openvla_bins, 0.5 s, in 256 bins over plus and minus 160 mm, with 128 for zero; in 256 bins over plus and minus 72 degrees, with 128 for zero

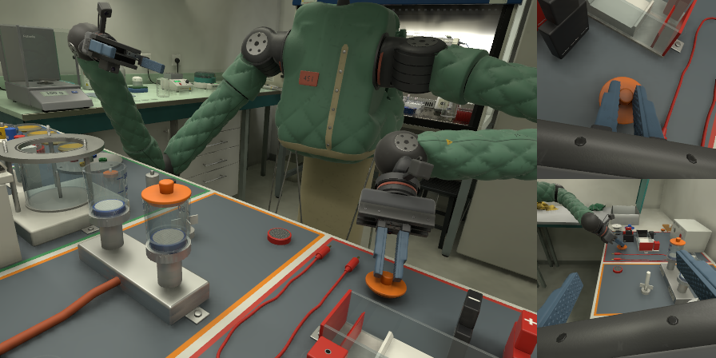R -283 -254 743, 76 39 -51, -56 0 -83, 110. L 177 135 512, -26 84 -47, -96 -16 24, 16. Camera 333, 7 -93 -35

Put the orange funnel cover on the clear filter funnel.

128 128 128 128 128 128 255 58 80 121 126 150 136 26
